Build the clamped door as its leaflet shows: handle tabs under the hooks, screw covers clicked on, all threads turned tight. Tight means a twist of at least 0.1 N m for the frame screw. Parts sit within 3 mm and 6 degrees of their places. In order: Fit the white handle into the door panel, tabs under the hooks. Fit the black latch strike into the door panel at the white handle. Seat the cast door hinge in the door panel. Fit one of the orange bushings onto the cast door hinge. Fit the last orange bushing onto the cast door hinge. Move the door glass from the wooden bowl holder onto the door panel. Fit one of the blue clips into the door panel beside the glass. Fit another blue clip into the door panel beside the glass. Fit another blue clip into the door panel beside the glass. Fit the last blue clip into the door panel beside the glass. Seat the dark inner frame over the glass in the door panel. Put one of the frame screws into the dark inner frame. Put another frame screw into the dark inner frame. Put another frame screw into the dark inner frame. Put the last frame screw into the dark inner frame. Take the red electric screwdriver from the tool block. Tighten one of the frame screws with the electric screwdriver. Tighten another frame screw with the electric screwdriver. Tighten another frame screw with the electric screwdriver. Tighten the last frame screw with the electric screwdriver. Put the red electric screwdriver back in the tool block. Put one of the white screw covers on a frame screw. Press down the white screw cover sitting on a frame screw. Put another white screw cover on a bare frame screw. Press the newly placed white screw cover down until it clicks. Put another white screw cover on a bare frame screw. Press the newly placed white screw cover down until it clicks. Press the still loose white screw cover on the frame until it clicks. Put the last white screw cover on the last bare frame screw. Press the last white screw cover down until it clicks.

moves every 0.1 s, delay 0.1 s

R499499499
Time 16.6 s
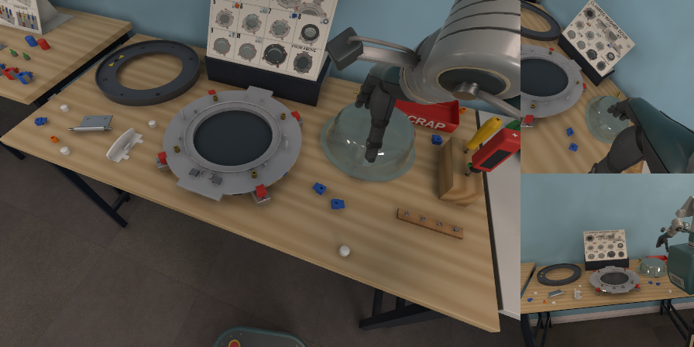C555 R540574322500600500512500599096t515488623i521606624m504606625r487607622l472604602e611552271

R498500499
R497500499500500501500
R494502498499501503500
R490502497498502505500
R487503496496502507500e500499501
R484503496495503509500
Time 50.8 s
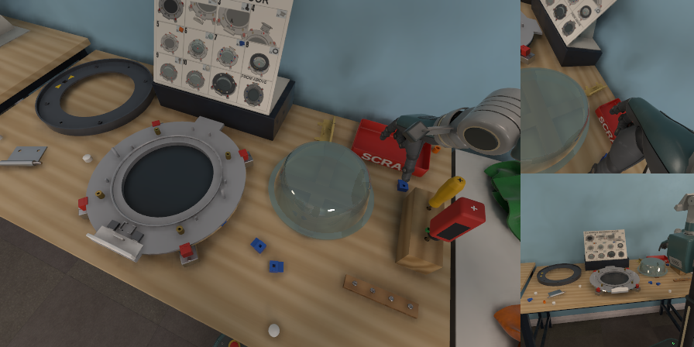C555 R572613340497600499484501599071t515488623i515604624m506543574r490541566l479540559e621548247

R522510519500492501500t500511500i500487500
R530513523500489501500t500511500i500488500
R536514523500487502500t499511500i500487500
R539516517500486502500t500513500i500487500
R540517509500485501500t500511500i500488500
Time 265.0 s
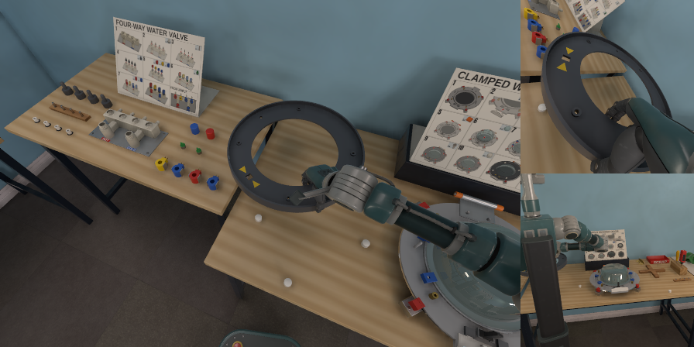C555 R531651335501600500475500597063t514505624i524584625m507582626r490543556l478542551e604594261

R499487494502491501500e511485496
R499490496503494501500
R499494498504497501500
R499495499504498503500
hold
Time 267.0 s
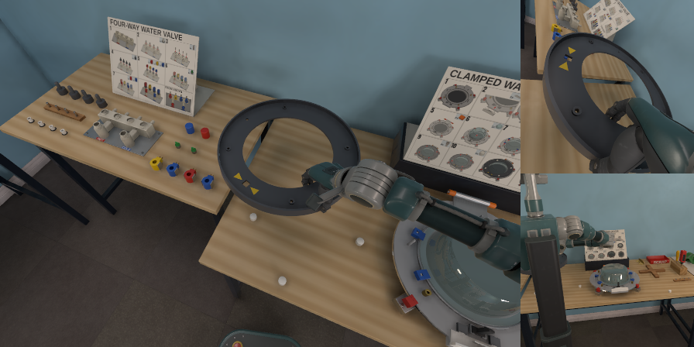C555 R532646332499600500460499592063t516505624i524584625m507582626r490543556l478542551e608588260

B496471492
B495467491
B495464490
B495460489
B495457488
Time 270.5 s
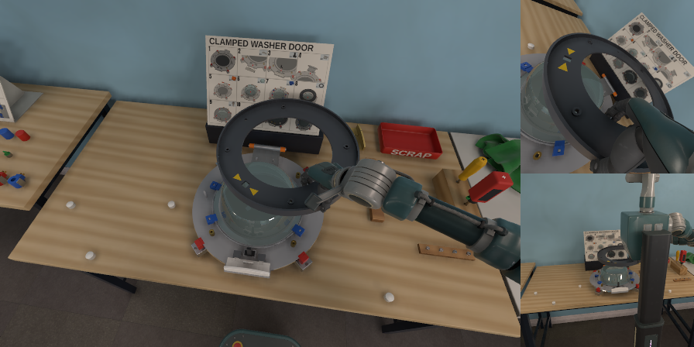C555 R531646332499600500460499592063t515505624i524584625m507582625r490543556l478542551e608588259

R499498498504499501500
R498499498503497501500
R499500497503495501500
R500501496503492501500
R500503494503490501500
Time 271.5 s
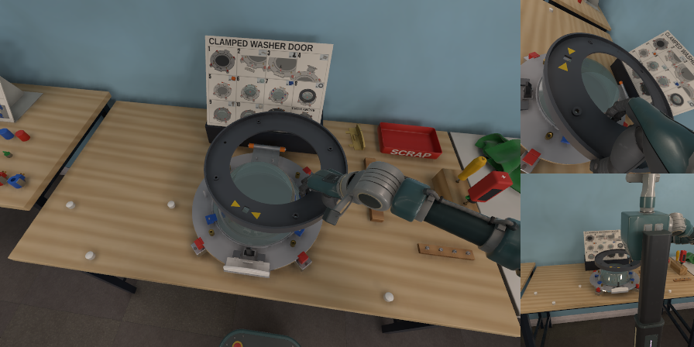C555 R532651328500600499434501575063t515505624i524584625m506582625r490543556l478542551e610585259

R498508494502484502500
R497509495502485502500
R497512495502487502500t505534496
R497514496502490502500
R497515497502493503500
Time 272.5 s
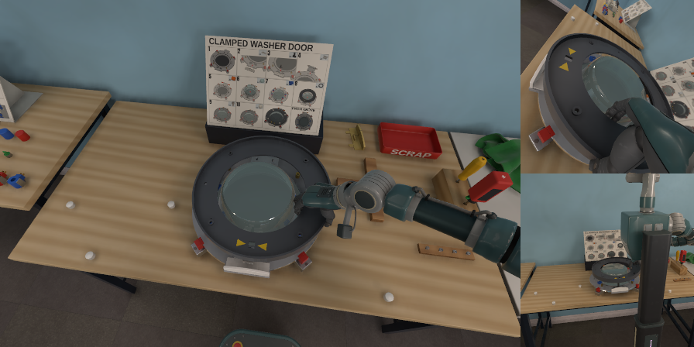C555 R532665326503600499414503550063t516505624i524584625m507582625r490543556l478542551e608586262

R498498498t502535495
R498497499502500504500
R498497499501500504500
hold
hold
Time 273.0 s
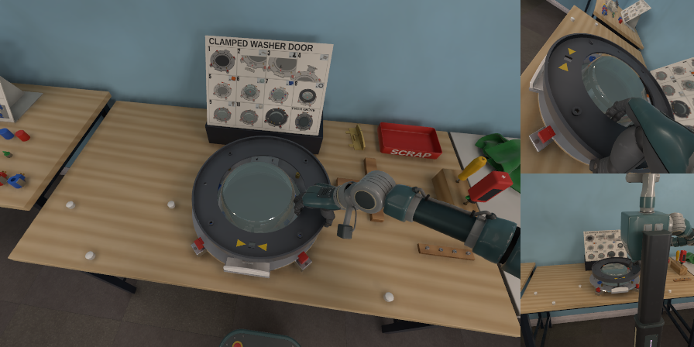C555 R532665326502600498414503550063t516505624i524584625m507582625r490543556l478542551e607586262

hold
hold
R497497498
R496497498
hold
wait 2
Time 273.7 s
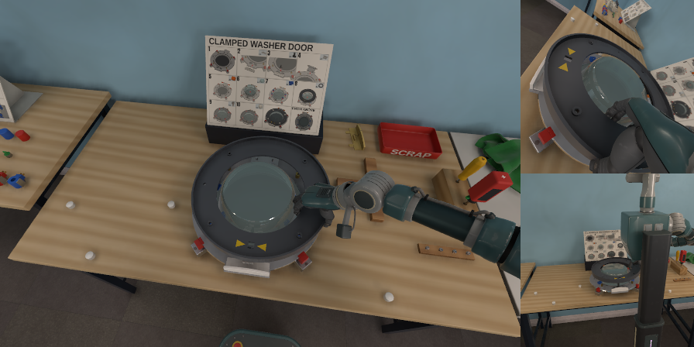C555 R531665326502600498414503550063t516505624i524584625m507582625r490543556l478542551e607586262

R497499498501500504500
R497501499
R496504499500499504500
R496507500499499505500
R496511500497499505500
R497512500497499504500
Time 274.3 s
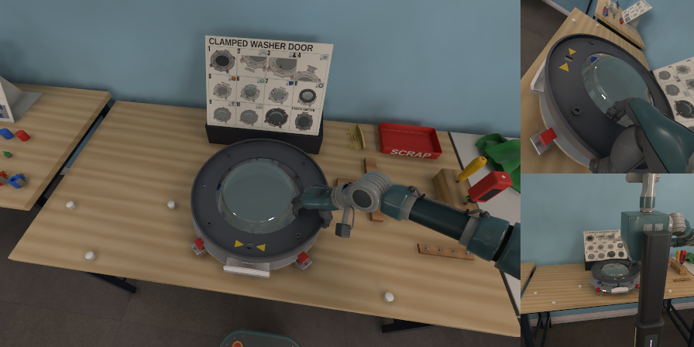C555 R530668326500600495413503550063t516505624i524584625m506582625r490543556l478542551e606588264

R497511500498499504500
R498509500499500504500t501535496
R498506499
R497504499501500503500
R496501499
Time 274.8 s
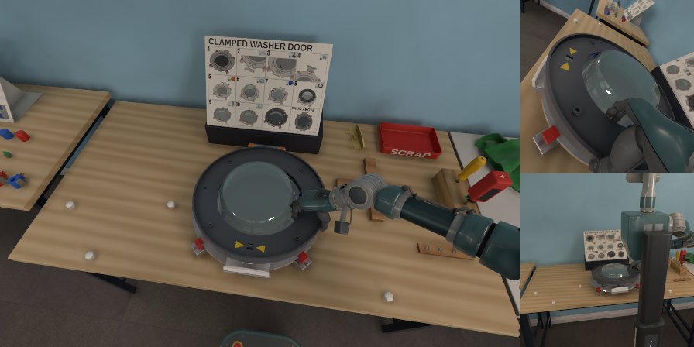C555 R530674326498599489413504549063t516505624i524584625m506582625r490543556l478542551e603591266

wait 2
R496497499
hold
R495499500501498502500
R494501500t500535495
R494502500501498501500
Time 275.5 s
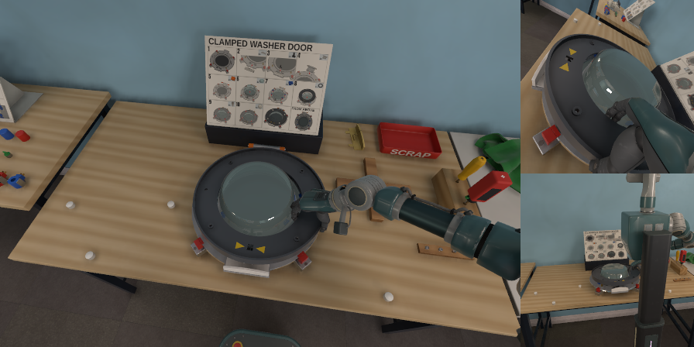C555 R530675327498599489413504549063t516504624i524583625m506581625r490543556l478542551e602591266

R498497499502500503500
hold
hold
hold
hold
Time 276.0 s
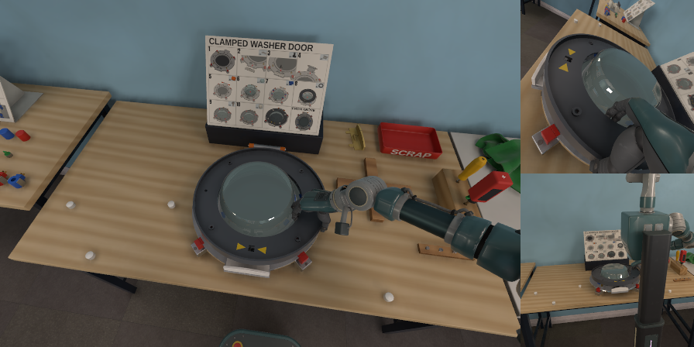C555 R531676327498599489413503549063t515504624i524583625m506581625r490543556l478542551e603592266

hold
R498499499500500500500t500525498i500489499m500489496
R498499499501500502500t500507500i500497500m500497499
R498499498503500504500t500499500i500501500m500501500
R499499498503500505500t500499500i500502500
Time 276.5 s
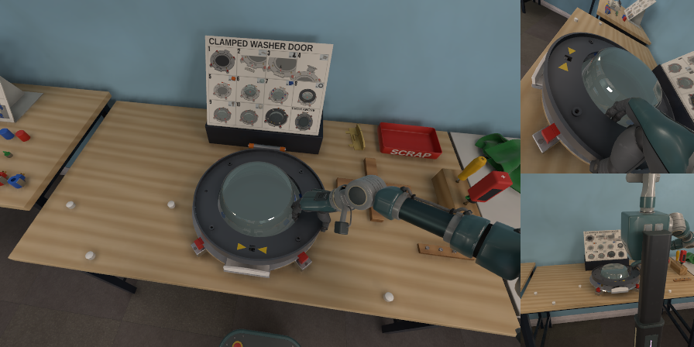C555 R531676327498599489413503549064t515503624i524584625m506582625r490543556l478542551e602592266

R500499497503500505500t500499500i500502500m500502500
R500501497502500504500t500499500i500502500m500502500
Rt500495500i500507500m500508500r500499502l500499501
Rt500496500m500510499r500497503l500498504
Rt500499500m500508499r500496505l501497504
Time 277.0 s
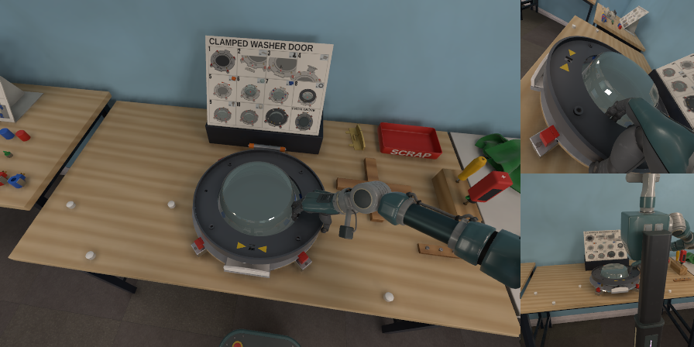C555 R531676327492599492413497549074t515499624i524590626m506587626r490543557l478541551e603593263

Rt500503501i500501500r500499506l501499505
R498499499t500504501m500506500r500500505
R498497499r500500503l500500503
R498494499501500501500r500500502
R497490499501500502500m500505500r500500502l500500502
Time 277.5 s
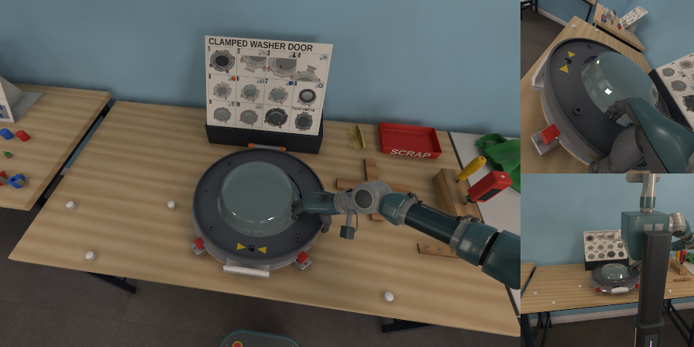C555 R531675327492599492413497549075t515501625i524592625m506591625r490540564l479539557e604593263

R498486498501500502500
R498484497501500502500
R499484497501501501500i500498500m500499500
R500488496501502500500t500506500i500492500m500490500
R500492495501503499500t500510500i500488500m500488500
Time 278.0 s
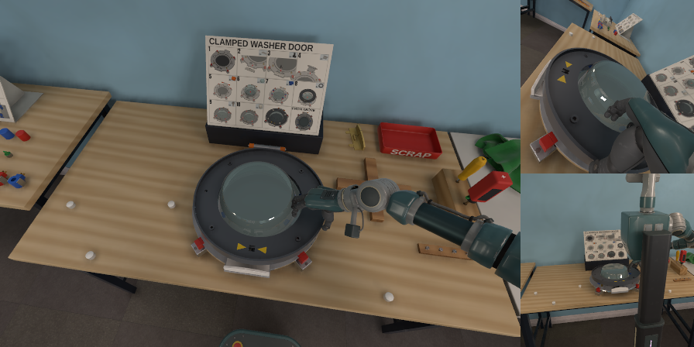C555 R531668326489599495414493550076t515502625i524591625m506594625r490540566l478539559e606590261

R500497493500503499500i500488500m500488500
R500499492499503498500t500509500i500488500m500488500
R500500491499503497500t500509500i500488500m500488500
R499499492500503497500t500509500i500488500m500488500
R499500492500503497500t500509500i500489500m500488500
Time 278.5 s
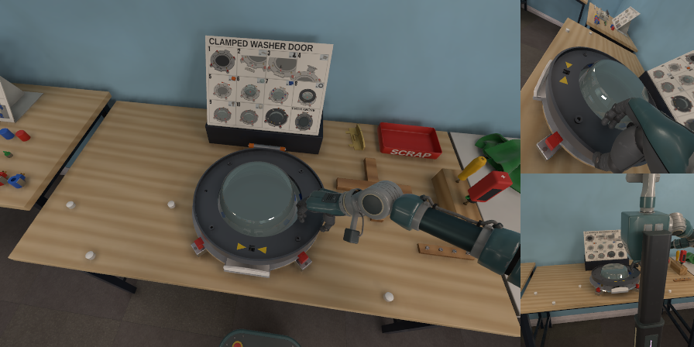C555 R532667323491599495416496555042t515516625i524572626m506574625r490540566l478539559e609588258

R500500492499504497500t500511500i500494500m500495500
R500500491499504497500t500511500i500496500m500494500
R500500491499503497500t501505499i500497499m500497499
R499500491500503498500t501511496i499493498m500491497r500500498l501500499
R499500492500503498500t500503499i500499499m500499499r500500501l501500501e503497497
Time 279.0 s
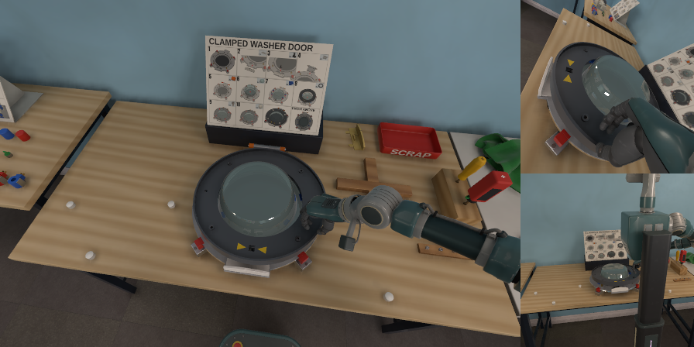C555 R533667319496600494420500560019t515529624i524562625m506564625r490540566l478539559e610587256

R500500493500503498500t500508498i500498499m500498499r500500499l500500499
R500499495500503498500t501510498i499497499m500497499r500500497l500500497
R500500495499502498500i499496499r500500497l500500497
R499499496t500495501i500503501m500502501r500500502l500500502
Rt499489503i501506502m500505502r500500502l500500502
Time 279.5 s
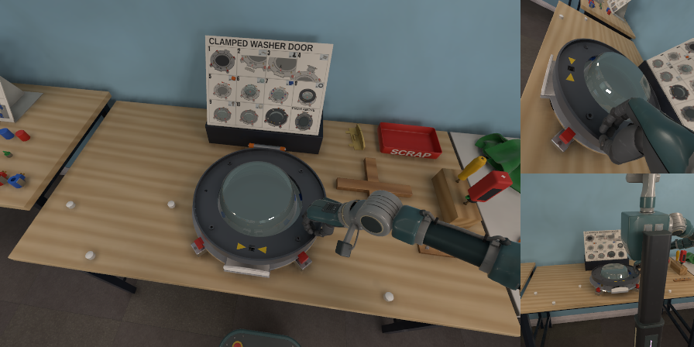C555 R533667316498600493423503563000t516542621i523557623m506558623r490540563l479539556e611587255

Rr500500502
Rr500500501l500500501
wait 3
R499500499
R500500500
hold
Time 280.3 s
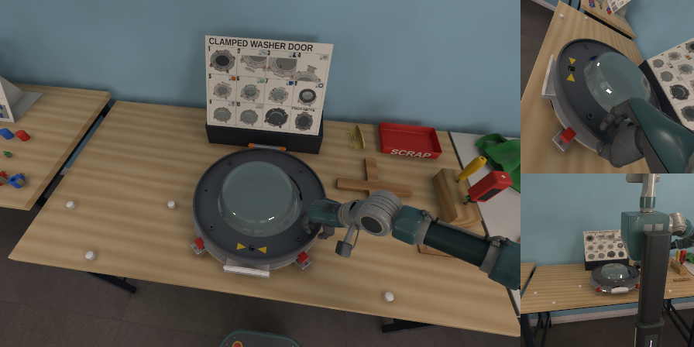C555 R533667316498600493423503563018t515530624i524563625m506563625r490540566l478539559e611587255

hold
hold
R500501498500500499500
R500502498
R500504498
R499506499t500503500i500497500m500498500
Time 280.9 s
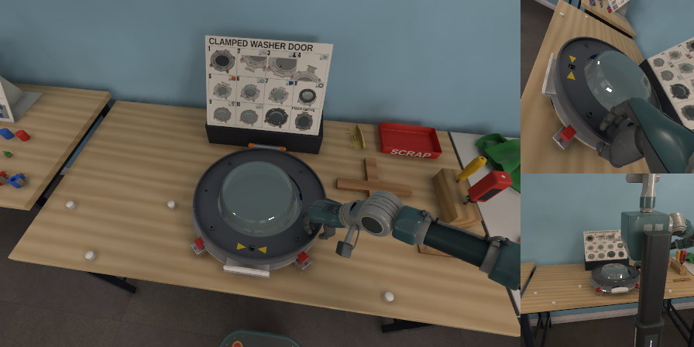C555 R534668316499600493423504563018t515530624i524563625m506563625r490540566l478539559e611587255

R499507498t500505500i500495500m500496500
R499505498i500495500
Rt500504500i500495500m500496500
Rt500504500i500495500m500496500
R498500499t500504500i500495500m500496500
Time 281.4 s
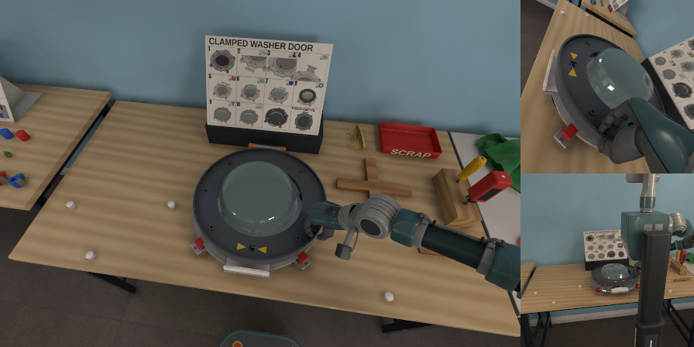C555 R534670316499600493423504563007t515535624i524557626m506558625r490540566l478539559e610588255

Rt500504500i500494500m500496500
Rt500504500i500500499m500496500
Rt500499500i500501499m500496500
Rt500506498i499494498m500499499
Rt501517493i497488496m500494496r500501498l500500498
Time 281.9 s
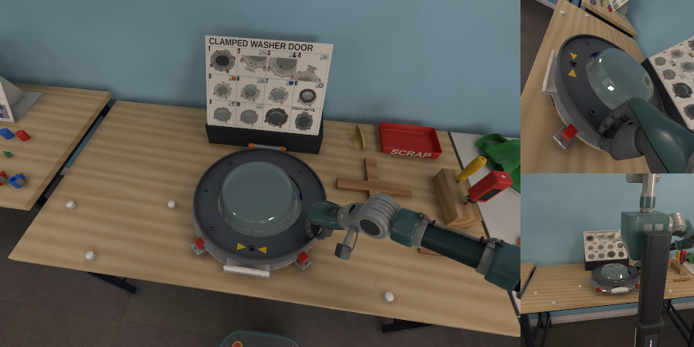C555 R534670316499600493423504563002t515537625i524555625m506554626r490540566l478539559e610588255

Rt503528487i496483494m499489493r500500497l501500497
Rt504530485i495482492m499487492
Rt504529486m499488493r500500497l501501497
Rr500500497
Ri493484493m498489494l500500498
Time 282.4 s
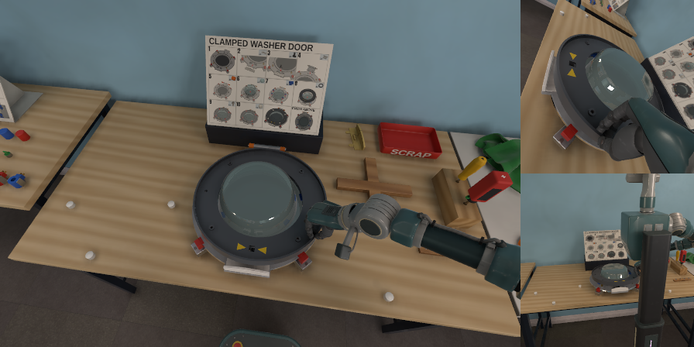C555 R534670316499600493423504563000t517539624i527552626m507552624r490540562l479540556e610588255

Rt502530485r500500497l500500498
R498500499
R497500500r499500497l500501498
R496500501
R494500502
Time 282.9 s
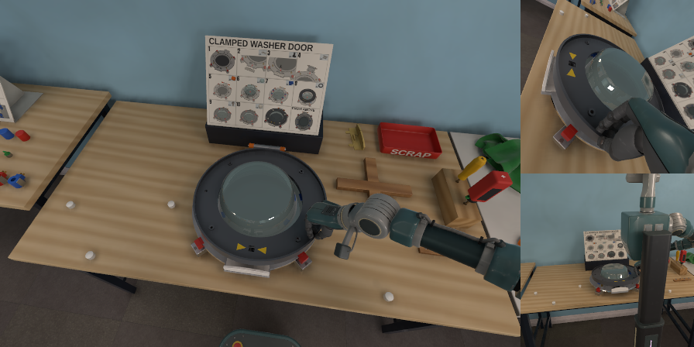C555 R534670316499600493423504563000t517538624i528551626m505551624r490540558l479541553e610588255

R493500502i492484492m500491495r500501499l500501498
R494500502
R496500501
Rr500501499
hold
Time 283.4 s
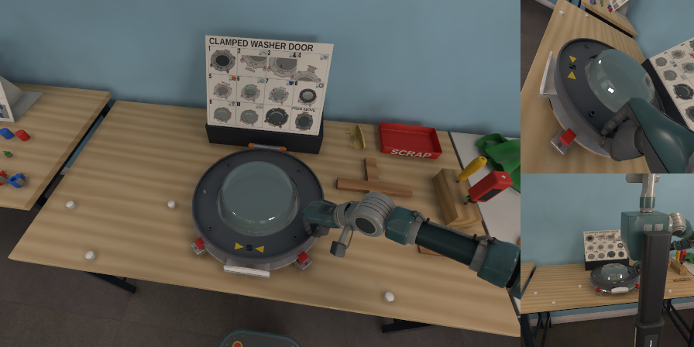C555 R532671317499600493422504563000t515540624i517552625m507552624r490541557l478542551e609589256

hold
Rr500502499
R500501499501500499500
R501503499
R501504499502500500500
R501504499
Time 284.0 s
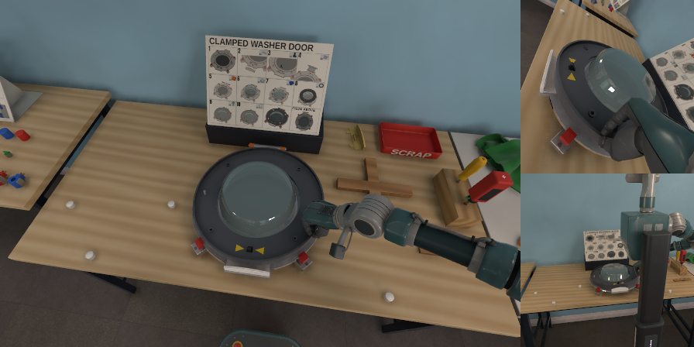C555 R532672317500600494422504563000t515540624i517553625m507553624r490543556l478542551e609590256

R501504499502500500500
R501504500t502529486i502482492m498489494
R501504501502500499500
R501504500
R500504500i498484493m501490495
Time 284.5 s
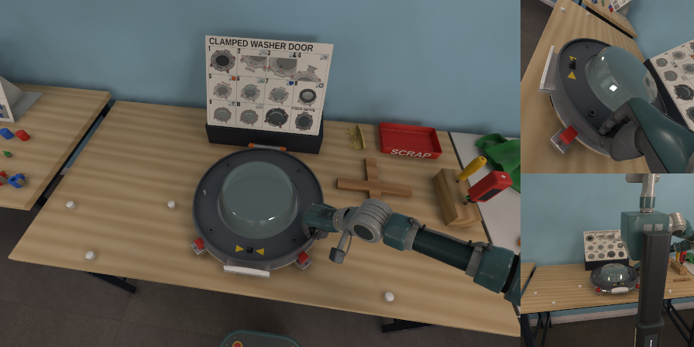C555 R532675317500600497422502563000t516539624i523553626m503552624r490543556l478542551e609591255

R500504500502501500500
R500504499t500529486i496486494
R499504499502500500500
R499504499
R499504500501500499500
